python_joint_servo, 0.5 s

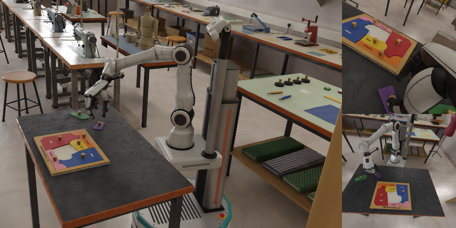R joints 31 -1 114 26 72 -89, 523 -85 875, -7 27 -96, 93 37 4, 26, tips 21 33 176, 22 100 178, 9 62 105, -14 57 93, -31 55 84. Torso joints 294. Base. Camera 754 1751 1711, -31 -86 -40, -95 30 8
arm.servo_j([0.549, -0.018, 1.989, 0.461, 1.264, -1.557])
arm.gripper.move(0.026)
arm.move_thumb(0.021, 0.033, 0.176)
arm.move_index(0.022, 0.100, 0.178)
arm.move_middle(0.009, 0.062, 0.105)
arm.move_ring(-0.014, 0.057, 0.093)
arm.move_little(-0.031, 0.055, 0.084)
torso.move(0.294)
base.move(0.000, 0.000, 0.000)

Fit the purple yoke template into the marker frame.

arm.servo_j([0.564, 0.008, 1.977, 0.436, 1.301, -1.615])
arm.move_index(0.021, 0.099, 0.178)
arm.move_middle(0.008, 0.062, 0.106)
arm.move_ring(-0.015, 0.056, 0.093)
arm.move_little(-0.030, 0.055, 0.084)
